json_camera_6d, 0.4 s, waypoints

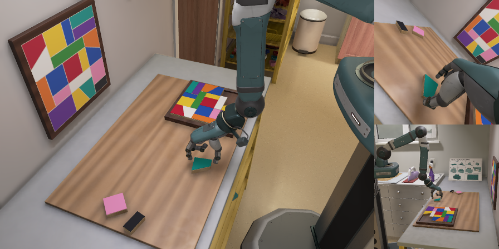R 47 102 933, -1 78 62, -98 -12 14, 41, tips 15 8 124, 15 85 126, 6 43 75. Base. Camera 746, 0 -75 -66
{"arm": {"position": [0.047, 0.102, 0.933], "rotation": [-0.185, 0.612, -0.769, -0.983, -0.122, 0.140], "gripper": 0.041, "thumb": [0.015, 0.008, 0.124], "index": [0.015, 0.085, 0.126], "middle": [0.006, 0.043, 0.075]}, "base": [0.000, 0.000, 0.000]}

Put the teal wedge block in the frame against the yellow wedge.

{"arm": {"position": [0.046, 0.113, 0.943], "rotation": [-0.185, 0.610, -0.770, -0.983, -0.121, 0.140], "gripper": 0.041, "thumb": [0.015, 0.008, 0.124], "index": [0.015, 0.086, 0.126], "middle": [0.006, 0.043, 0.075]}, "base": [0.000, 0.000, 0.000]}
